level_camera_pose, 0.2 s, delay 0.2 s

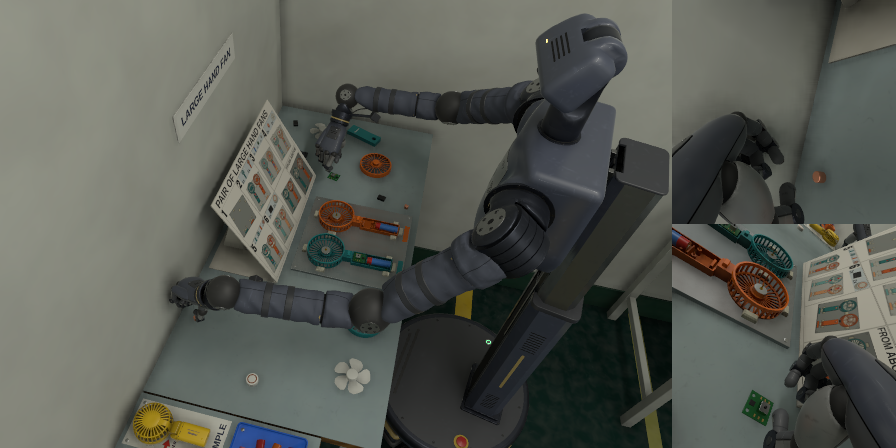R 55 1128 1183, -2 100 -5, -42 -5 -90, 13, tips 17 27 106, 17 67 107, 6 43 74, -10 40 66, -22 39 59. L -290 1121 653, -30 94 -16, 58 5 -81, 11, tips 18 -28 106, 18 -65 108, 6 -43 74, -10 -40 66, -21 -39 60. Base. Camera 1169, 4 76 64, 100 -6 0
R514782546498600495458495410013t500500500i500500500m500500500r500500500l500500500 L428780413470594484558505419011t500500500i500500500m500500500r500500500l500500500 B500500500

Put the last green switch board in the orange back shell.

R514783546498600495458495410011t500500499i500497499l501500500 Lt500501500m500500499
